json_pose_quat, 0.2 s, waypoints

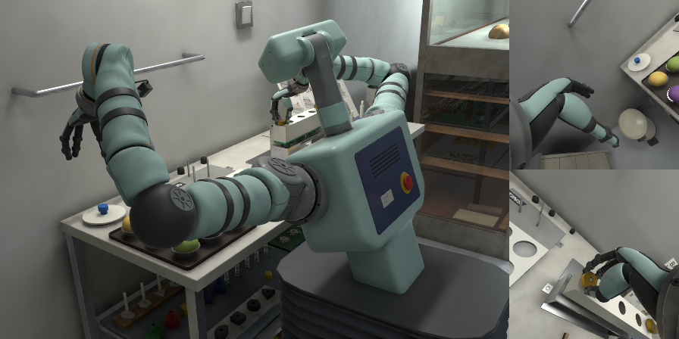R 468 -287 160, 0 0 -100, 99 -13 0, 15, tips 7 24 103, 27 48 104, 2 54 105. L 419 421 273, 0 0 -100, -100 -9 0, 81, tips 13 10 103, 18 -89 104, 3 -90 105. Base. Camera -380 952 592, 57 -74 -37, -80 -60 -4
{"right": {"position": [0.468, -0.287, 0.160], "rotation": [0.002, -0.753, -0.658, -0.001], "gripper": 0.015, "thumb": [0.007, 0.024, 0.103], "index": [0.027, 0.048, 0.104], "middle": [0.002, 0.054, 0.105]}, "left": {"position": [0.419, 0.421, 0.273], "rotation": [0.001, -0.737, 0.675, 0.003], "gripper": 0.081, "thumb": [0.013, 0.010, 0.103], "index": [0.018, -0.089, 0.104], "middle": [0.003, -0.090, 0.105]}, "base": [0.000, 0.000, 0.000]}

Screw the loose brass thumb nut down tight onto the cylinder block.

{"right": {"position": [0.468, -0.286, 0.161], "rotation": [0.001, -0.820, -0.573, -0.001], "gripper": 0.001, "thumb": [0.020, 0.058, 0.086], "index": [0.017, 0.029, 0.094], "middle": [0.004, 0.034, 0.094]}, "left": {"position": [0.419, 0.422, 0.272], "rotation": [0.000, -0.737, 0.675, 0.002]}}
